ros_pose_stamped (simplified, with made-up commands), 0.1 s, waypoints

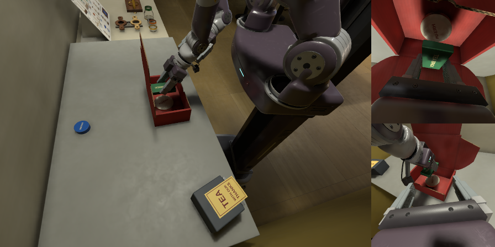R 306 -148 193, 65 65 -40, 72 -69 6, 94. L 418 -16 117, 55 14 -83, -24 97 1, 52. Base. Camera 382 521 615, -9 -57 -81, -100 3 9
right_pose: {position: {x: 0.3062, y: -0.1479, z: 0.1928}, orientation: {x: -0.763, y: -0.345, z: -0.512, w: 0.192}}
right_gripper: {position: 0.0940}
left_pose: {position: {x: 0.4178, y: -0.0158, z: 0.1165}, orientation: {x: -0.112, y: 0.949, z: 0.041, w: 0.293}}
left_gripper: {position: 0.0516}
base: {forward: 0.0000, left: 0.0000, turn_left: 0.000}

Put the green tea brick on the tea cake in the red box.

right_pose: {position: {x: 0.3058, y: -0.1479, z: 0.1929}, orientation: {x: -0.762, y: -0.345, z: -0.513, w: 0.191}}
left_pose: {position: {x: 0.4185, y: -0.0164, z: 0.1171}, orientation: {x: -0.110, y: 0.949, z: 0.039, w: 0.294}}
left_gripper: {position: 0.0481}
base: {forward: -0.0002, left: -0.0002, turn_left: 0.000}
